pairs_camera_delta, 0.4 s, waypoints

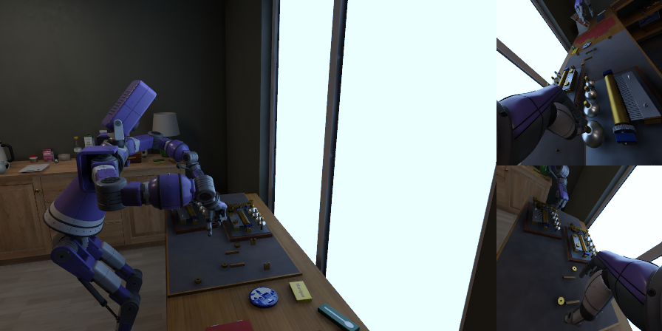R -128 236 1182, 0 96 26, 31 -25 92, 47, tips 15 4 124, 15 89 126, 7 43 74, -10 40 66. L -271 165 1750, 0 96 27, -70 -19 69, 0, tips 15 -41 124, 23 -50 125, 6 -50 125, -10 -41 61. Base. Camera 748, 0 -96 -27

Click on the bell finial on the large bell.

R: position x=+0 y=+0 z=+0 rotation rx=-0.1 ry=+0.8 rz=+0.4 grip=-1 thumb thumb_x=+0 thumb_y=+1 thumb_z=+0 index index_x=+0 index_y=+0 index_z=+0 middle middle_x=+0 middle_y=+0 middle_z=+0 ring ring_x=+0 ring_y=+0 ring_z=+0 | L: position x=+1 y=+8 z=+2 rotation rx=-0.1 ry=+0.5 rz=+0.1 thumb thumb_x=+0 thumb_y=-4 thumb_z=-1 index index_x=-1 index_y=+2 index_z=-1 middle middle_x=+0 middle_y=+2 middle_z=-1 ring ring_x=+0 ring_y=+0 ring_z=+0 | base forward=+0 left=+0 turn_left=+0.0
